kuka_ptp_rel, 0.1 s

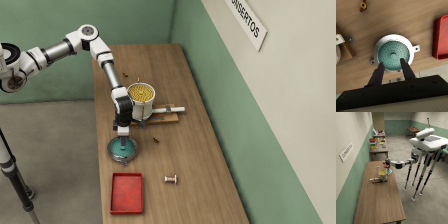R joints -14 99 104 112 87 74 -69, 592 -296 81, 1 0 -100, -47 -88 -1, 44. Torso joints 675. Base. Camera 182 -1041 1200, 45 52 -73, 83 -54 13

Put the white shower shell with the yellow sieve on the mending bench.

PTP_REL {A1 -1.05, A2 1.17, A3 -1.73, A4 0.21, A5 -1.60, A6 1.48, A7 6.59}
GRIP(20.3)
